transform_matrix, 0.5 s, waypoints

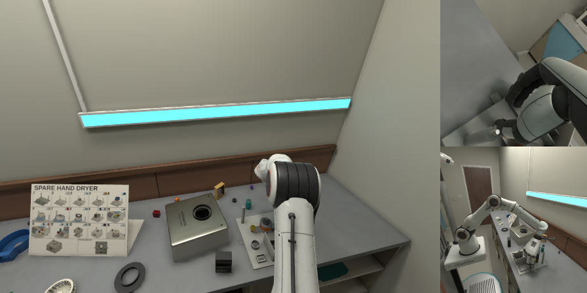R 529 -307 44, 2 0 -100, -89 -46 -1, 41, tips 33 30 178, 33 92 178, 9 93 178, -14 57 94, -30 55 84. Base. Camera 34 132 776, 86 -21 -47, -24 -97 0
matrix: 0.461 -0.887 0.016 0.529 -0.887 -0.461 -0.004 -0.307 0.011 -0.012 -1.000 0.044; gripper: 0.041; thumb: 0.033 0.030 0.178; index: 0.033 0.092 0.178; middle: 0.009 0.093 0.178; ring: -0.014 0.057 0.094; little: -0.030 0.055 0.084
base: 0.000 0.000 0.000

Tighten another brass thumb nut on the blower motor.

matrix: 0.477 -0.879 -0.005 0.517 -0.879 -0.477 0.003 -0.287 -0.005 0.003 -1.000 0.047; gripper: 0.001; thumb: 0.009 0.070 0.165; index: 0.033 0.091 0.178; ring: -0.014 0.057 0.093
